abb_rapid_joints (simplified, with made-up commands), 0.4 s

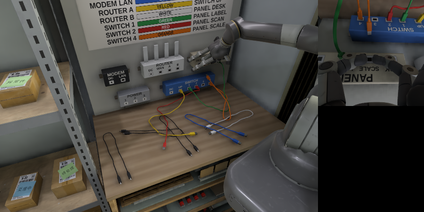R joints 78 81 84 83 -107 61 -84, 732 -396 226, 57 -9 -82, 22 98 4, 9, tips 0 -20 158, 30 124 157, 0 12 160, -30 127 154. Torso joints 883. Base. Camera 2 438 711, 68 -44 -59, -56 -82 -4
MoveAbsJ [77.6,81.0,84.5,83.3,-107.0,60.7,-84.3], v10, fine, tool0;
g_MoveTo 9.0;
Set_thumb [0.0,-19.9,157.6];
Set_index [30.3,124.5,156.9];
Set_middle [0.0,12.4,159.7];
Set_ring [-30.3,127.0,154.5];
Set_torso [883.4];
Set_base [0.0,0.0,0.0];

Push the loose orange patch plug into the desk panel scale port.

MoveAbsJ [80.2,80.5,84.1,87.1,-107.1,59.8,-83.8], v50, fine, tool0;
g_MoveTo 22.5;
Set_thumb [0.0,-25.2,157.6];
Set_index [30.3,125.7,157.0];
Set_middle [0.0,20.3,159.7];
Set_ring [-30.3,125.5,156.2];
